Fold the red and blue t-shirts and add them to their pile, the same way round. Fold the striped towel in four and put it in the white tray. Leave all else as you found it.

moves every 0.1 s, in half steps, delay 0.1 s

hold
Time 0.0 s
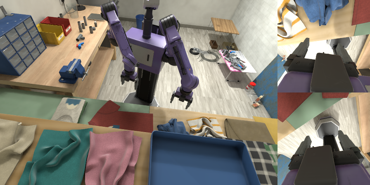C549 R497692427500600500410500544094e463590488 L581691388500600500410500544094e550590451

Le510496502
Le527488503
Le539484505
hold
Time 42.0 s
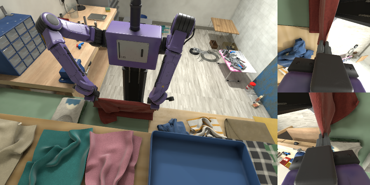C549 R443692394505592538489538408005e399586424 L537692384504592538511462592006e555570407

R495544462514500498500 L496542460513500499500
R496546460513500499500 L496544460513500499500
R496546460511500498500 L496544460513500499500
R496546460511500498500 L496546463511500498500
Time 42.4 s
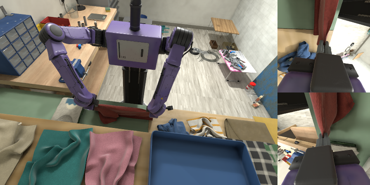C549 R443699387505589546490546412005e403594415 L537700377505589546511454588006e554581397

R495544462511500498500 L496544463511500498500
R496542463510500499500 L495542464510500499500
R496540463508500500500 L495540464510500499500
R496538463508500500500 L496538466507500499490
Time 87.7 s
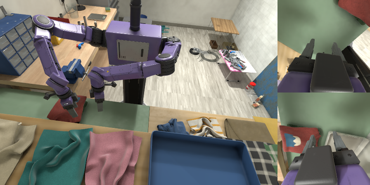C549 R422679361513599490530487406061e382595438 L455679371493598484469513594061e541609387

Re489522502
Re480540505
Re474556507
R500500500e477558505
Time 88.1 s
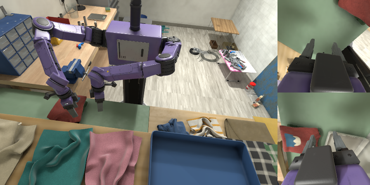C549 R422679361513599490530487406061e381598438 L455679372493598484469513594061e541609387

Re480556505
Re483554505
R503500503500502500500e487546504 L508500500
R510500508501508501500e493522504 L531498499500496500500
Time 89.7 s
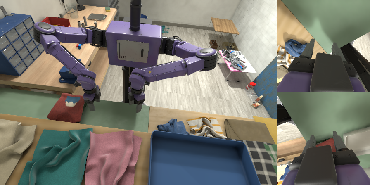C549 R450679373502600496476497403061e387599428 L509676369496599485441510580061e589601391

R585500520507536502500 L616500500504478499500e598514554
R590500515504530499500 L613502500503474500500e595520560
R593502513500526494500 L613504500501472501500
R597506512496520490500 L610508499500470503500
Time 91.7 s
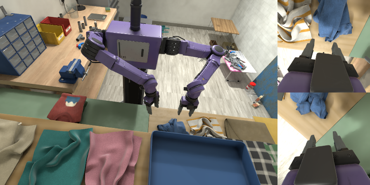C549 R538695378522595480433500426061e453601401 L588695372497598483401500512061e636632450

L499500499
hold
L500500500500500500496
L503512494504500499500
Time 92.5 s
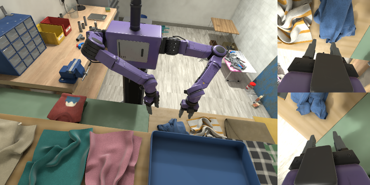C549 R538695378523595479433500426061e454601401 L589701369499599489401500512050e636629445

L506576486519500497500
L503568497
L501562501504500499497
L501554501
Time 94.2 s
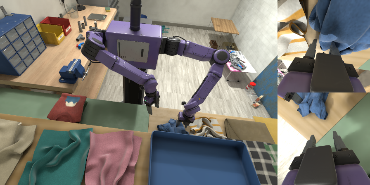C549 R538695378523595479433500426061e454601401 L590724367501600500401501512047e630623425

L500502500500500500496
hold
L500502500500500500494
hold
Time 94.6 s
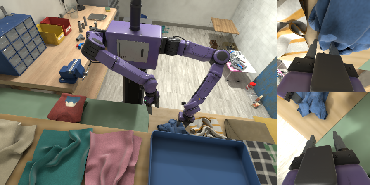C549 R538695378523595479433500426061e454601401 L590724367501600500401501512037e630624425

L500502500
hold
L500502500
hold
L500504500
hold
L500502500
hold
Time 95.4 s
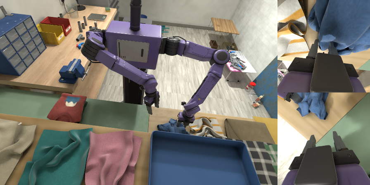C549 R538695378523595479433500426061e454601401 L590724367500600500401500512037e630624425

L500502500
hold
hold
hold
hold
L500504500
hold
L501502501
hold
hold
L500504500
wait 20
L500504500
hold
hold
hold
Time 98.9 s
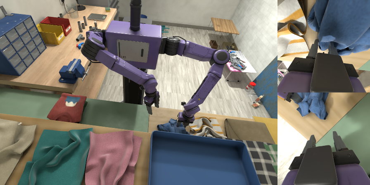C549 R538695378523595479433500426061e454601401 L590725367500600500401500512037e630624424

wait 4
L501502501
L501502501500500500490
L500504500500500500490
L500504500500500500503
hold
L500502500501500499492
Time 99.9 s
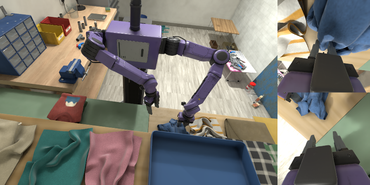C549 R538695378523595479433500426061e454601401 L590725367500600500401500512031e630624425

hold
L500504500
L501504501500500500500
R500500500 L501504501500500500495
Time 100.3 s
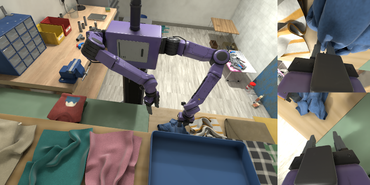C549 R538695378523595479433500426061e454601401 L590725367501600500401501512023e630623424

hold
L501504499500500500493
hold
L501504499500500500495
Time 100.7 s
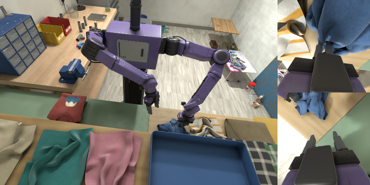C549 R538695378523595479433500426061e454601401 L590725367500600500401500512013e630624425

hold
L501502501501500499495
L501504501501500499495
L500504500
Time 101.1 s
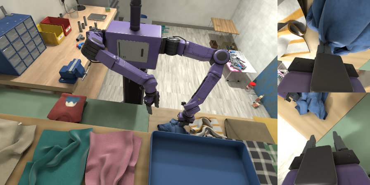C549 R538695378523595479433500426061e454601401 L590725367500600500401500512005e630624425

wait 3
L500502500
hold
hold
R490496501499496496500 L499492501
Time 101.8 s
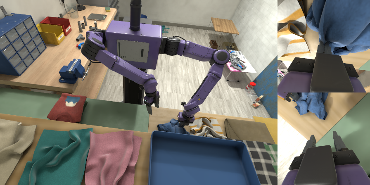C549 R538695378523595479433500426061e454601401 L590724367501600500401501512005e630623424

R477490502495492491500 L497478500
R460482501492490485500 L492460500
R450476505491486484500e421480502 L489444499499498501500
R443474506491484481500 L484432501
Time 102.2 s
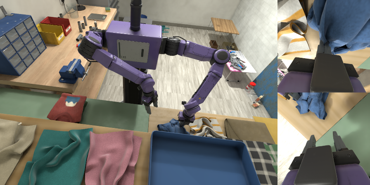C549 R535694378527594478436501423061e449599401 L590722367501600500401501512005e631623426

R442472507490484480500 L482424501
R440470509490484480500 L479418500
R439468510491484478500 L476412500
R437466511491486478500e387504527 L473406500
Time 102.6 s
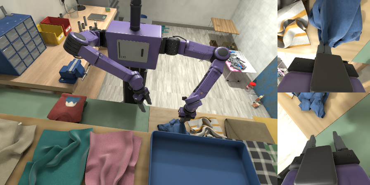C549 R525689379540588475444503418061e432596402 L587709367500600499401500511005e633622431

R434464511491486478500 L469398501
R432462511491486478500 L464392503
R432462511493486477500 L460388501
R434462511493486477500 L459386502
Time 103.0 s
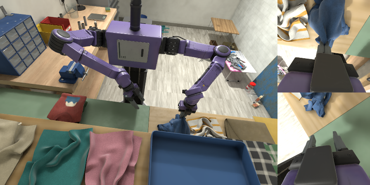C549 R514683381554581475452505413061e413597408 L582692367500600499401500511005e633621432

R439462510493486477500 L456384502
R444460510491486478500 L456384502
R451460509491486478500 L455384504e483454475
R459462508491488478500 L456388505e480452475
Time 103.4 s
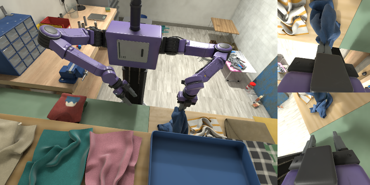C549 R503676382566571477460507409061e396598418 L575672367500600499401500511005e632615430

R464464505490490480500 L456390505e477448475
R469464507490494480500 L454392506
R470464506489496483500 L454394506
R471466504489496483500 L454396509
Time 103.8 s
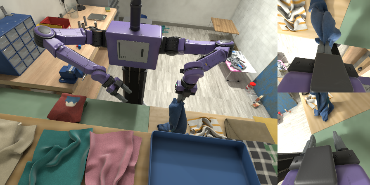C549 R496669384576561477466506406061e384605429 L567653368500600499401500511005e628606426

R474466504489496483500 L454396509
R476466506489498483500 L453396511
R478466506489498483500 L451396512e458434490
R481466506491498481500 L450396513e455436492
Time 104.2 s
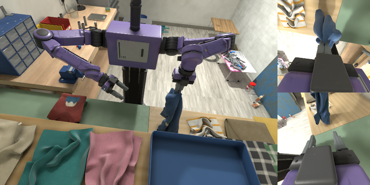C549 R492663384582551475469504405061e376614439 L559635370500600500401500511005e622594423

R486466505491498481500 L450398513e452436495
R488468505491498484500 L451404512e452438501
R493472504492498485500 L457414512e453444502
R496478501494498487500 L464430511
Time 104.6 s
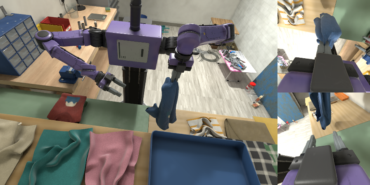C549 R489657385587541473470502405061e372620446 L551617372500600500401500511005e614583422

R499484501493498490500 L474448507
R500490500 L484470504
hold
hold
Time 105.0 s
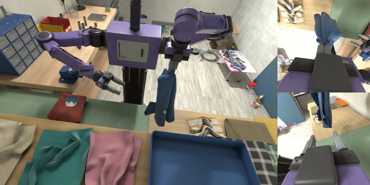C549 R488654386590534473471500404061e371623449 L545607373500600500401500511005e608576423

hold
hold
hold
hold
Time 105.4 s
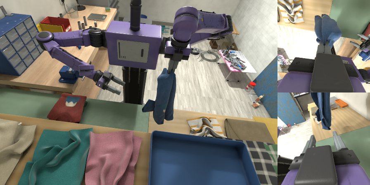C549 R488654386590534473471500404061e371623449 L545607373500600500401500511005e608576423

hold
hold
hold
hold
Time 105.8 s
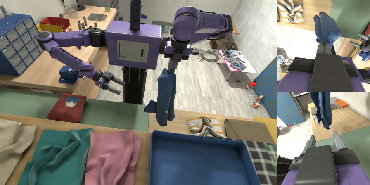C549 R488654386590534473471500404061e371623449 L545607373500600500401500511005e608576423

hold
hold
hold
hold
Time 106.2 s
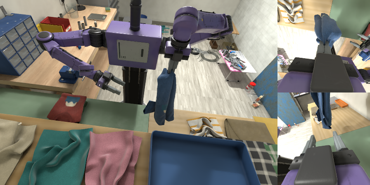C549 R488654386590534473471500404061e371623449 L545607373500600500401500511005e608576423

hold
hold
hold
hold
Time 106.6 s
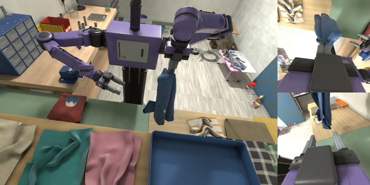C549 R488654386590534473471500404061e371623449 L545607373500600500401500511005e608576423

hold
hold
hold
hold
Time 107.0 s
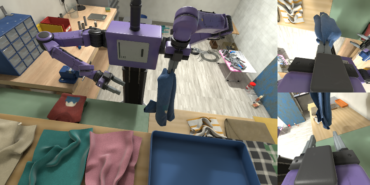C549 R488654386590534473471500404061e371623449 L545607373500600500401500511005e608576423

hold
hold
hold
hold
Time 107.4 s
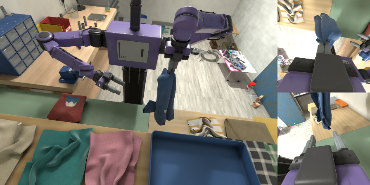C549 R488654386590534473471500404061e371623449 L545607373500600500401500511005e608576423

hold
hold
hold
hold
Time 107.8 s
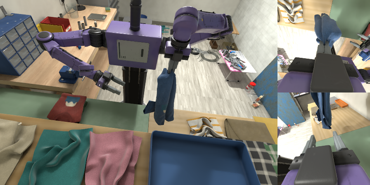C549 R488654386590534473471500404061e371623449 L545607373500600500401500511005e608576423

hold
hold
hold
hold
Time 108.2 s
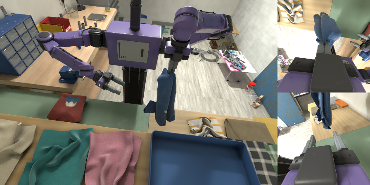C549 R488654386590534473471500404061e371623449 L545607373500600500401500511005e608576423

hold
hold
hold
hold
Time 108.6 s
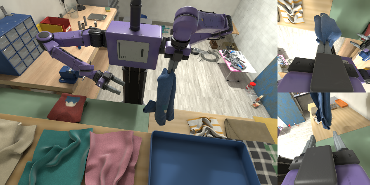C549 R488654386590534473471500404061e371623449 L545607373500600500401500511005e608576423

hold
hold
hold
hold
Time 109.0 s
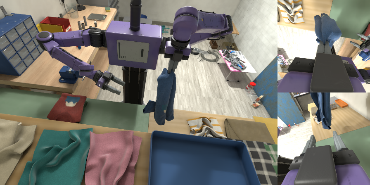C549 R488654386590534473471500404061e371623449 L545607373500600500401500511005e608576423

hold
hold
hold
hold
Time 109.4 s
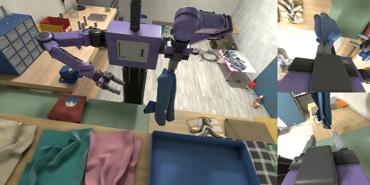C549 R488654386590534473471500404061e371623449 L545607373500600500401500511005e608576423

hold
hold
hold
hold
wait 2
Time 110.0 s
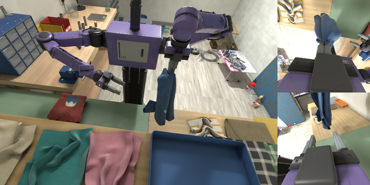C549 R488654386590534473471500404061e371623449 L545607373500600500401500511005e608576423

hold
R500498497 L500498497500494500500
R502496496499502499497 L500498494500486500500
R503494492496502498500 L499498490500478500500
R503492489494504497500 L499498487500470500500
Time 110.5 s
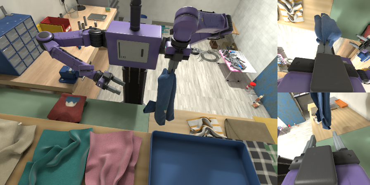C549 R488654385590534472471500404058e371623449 L545607372500600500400500506005e608576423

R505492487493504498500 L498498486500466500500
R506490486493504498500 L498498486500466500500
R508490488493504498500 L498500486500466500500e490492498
R509488486493504498500 L499500484500466500500
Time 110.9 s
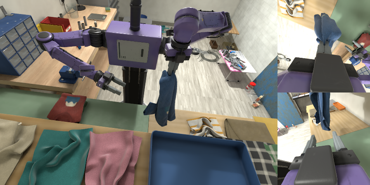C549 R489652383590532469469496405058e372623448 L545606370500600500401500487005e606573424

R510488488494504497500 L499500484500464500500
R510488488494504497497 L498500486500464500500
R510488488496504498500 L499498487499464501500
R510486488493504498500 L498498489499464501500
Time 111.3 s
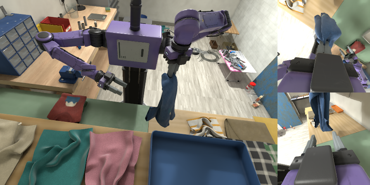C549 R491650381589529466467493406055e373621445 L545607367500600501406500466005e604572424

R513486488493504498500 L499498487500464500500
R515486487493504498500 L499500487500466500500e487492498
R516486488493504498500 L498500486500466500500e492500491
R516484488493504498500 L498500486500466500500e496504487
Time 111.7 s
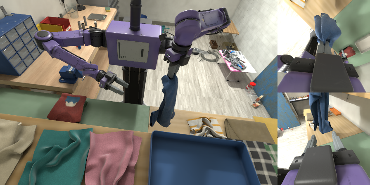C549 R494648379589527463464490407055e374618442 L544606365500600500415500447005e601570425

R517484489493504498497 L499500487500464500500e493502490
R516484488494504500500 L501498489500464500500e490496495
R516484488494504500500 L499498490500464500500
R516482488493504498500e525440480 L498498489500464500500
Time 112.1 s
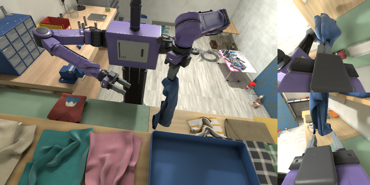C549 R497645376588525460462487408052e377611438 L544606363500600501428500431005e600570423

R517482489493504498500e532438479 L498500489499466499500
R517482489493504498500e533442480 L498500489499466499500
R517484489494506497500e531450483 L499500490500466500500
R517484489493506498497 L499498490500464500500
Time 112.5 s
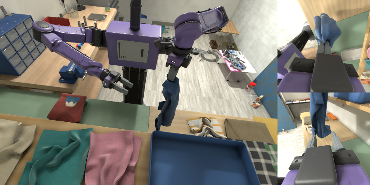C549 R500642374587522457460483410052e383599434 L544606361500600500446500416005e597567424

R520482490493506498500 L499498490500464500500
R520480490493504498500 L498498489500464500500
R522480491493506498500 L498500489500464500500
R523480490490506498500 L499500490500464500500e487492501
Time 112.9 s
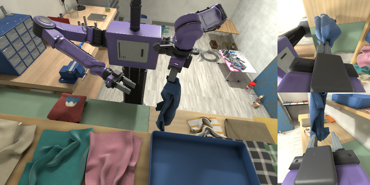C549 R503639372586519453457480412049e388592431 L543606359500600501465501406005e594565424

R524478491490506498500 L499500490499466499500
R526478490490506498500 L499500490499466501500
R529476490490506498500 L498500491499466501500
R529476490489506497497 L498498491500464500500
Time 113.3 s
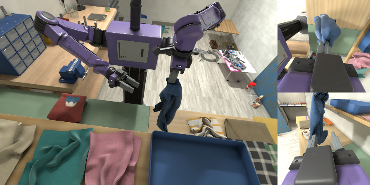C549 R507636371585516450454476415049e393587429 L543606357500600500483500401005e592564425

R530474489490506495500 L498498491500464500500
R532474490492506497500 L498498491500464500500
R533472492492506497500 L498500491500464500500e484494501
R534472490490506498500 L499500493500466500500
